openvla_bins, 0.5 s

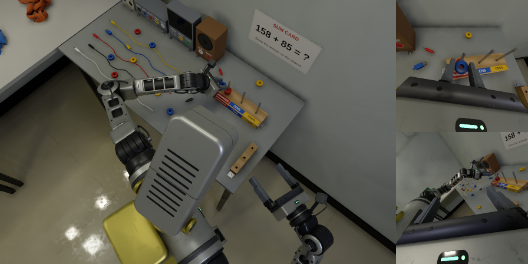R 202 124 790, -53 -75 40, 78 -23 59, 110. L 103 -202 1144, 66 -9 75, 50 80 -34, 31. Base. Camera 1092, 1 -40 -92

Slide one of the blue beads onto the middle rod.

128 128 128 128 128 128 255 187 152 99 128 136 151 0 128 128 128
